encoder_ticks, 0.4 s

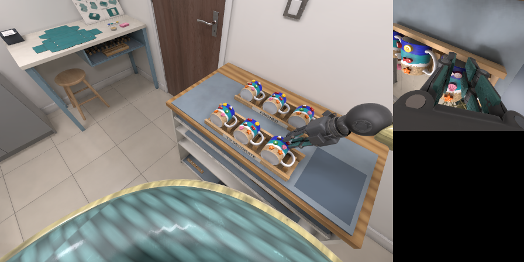R joints 96 57 79 126 93 57 -98, 613 -101 916, 11 44 -89, -21 -87 -45, 21. Torso joints 600. Base. Camera 114 38 1440, 52 31 -80, 52 -86 0
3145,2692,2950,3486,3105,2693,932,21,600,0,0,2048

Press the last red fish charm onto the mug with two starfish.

3144,2693,2949,3487,3104,2692,933,31,600,0,0,2048
